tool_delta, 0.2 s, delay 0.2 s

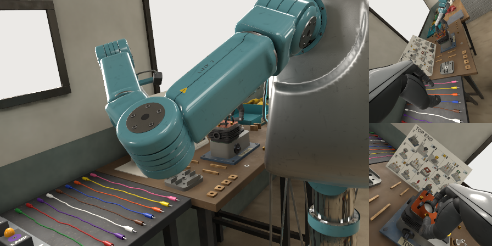R 148 347 1224, -12 99 -8, -80 -5 60, 18, tips 17 24 107, 17 70 108, 6 43 74. L -128 224 781, 0 100 0, -5 0 -100, 15, tips 15 -26 124, 16 -67 126, 7 -43 74. Base. Camera 498, -3 26 96, 99 10 0

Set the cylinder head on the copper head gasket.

R504501473500500500501t500500500i500501500m500500500 L500500500500500500501t500500500i500500500m500500499
